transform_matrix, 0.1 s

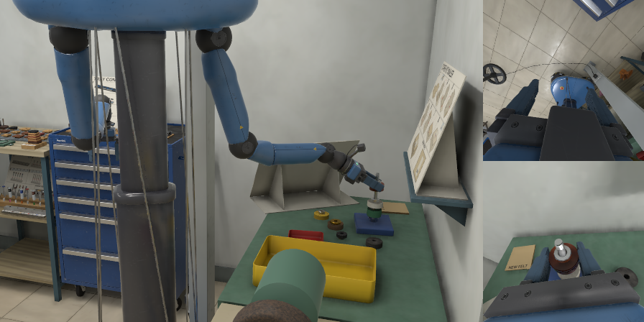R 121 -814 988, -19 -85 -50, -97 22 0, 51. L 523 199 999, 0 0 -100, 0 -100 0, 94. Base. Camera -1531 -89 1568, 95 -13 -28, -13 -99 2
right matrix: -0.114 -0.974 -0.194 0.121 -0.482 0.225 -0.847 -0.814 0.868 -0.003 -0.496 0.988; gripper: 0.051
left matrix: 1.000 0.000 0.000 0.523 0.000 -1.000 0.000 0.199 0.000 0.000 -1.000 0.999; gripper: 0.094
base: 0.000 0.000 0.000

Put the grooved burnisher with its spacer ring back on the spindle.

right matrix: -0.115 -0.975 -0.192 0.121 -0.483 0.224 -0.847 -0.813 0.868 -0.004 -0.496 0.963; gripper: 0.043
